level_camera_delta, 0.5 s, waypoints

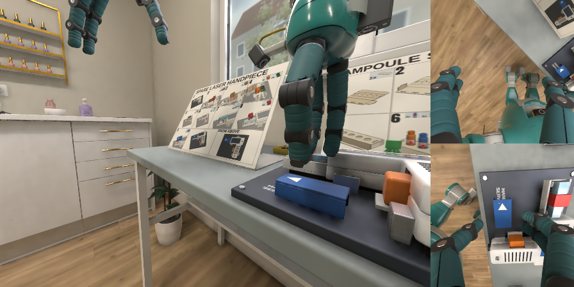R 106 21 156, 0 100 0, 73 0 68, 61, tips 0 -40 145, 12 38 147, -12 39 147. L -157 -145 257, 0 100 0, 99 0 -14, 126, tips 0 75 145, 12 -74 147, -12 -74 147. Base. Camera 96, 0 12 99, 100 0 0

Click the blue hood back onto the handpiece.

R500510500499500500499t500502500i500498500m500498500 L500500500 B500500500
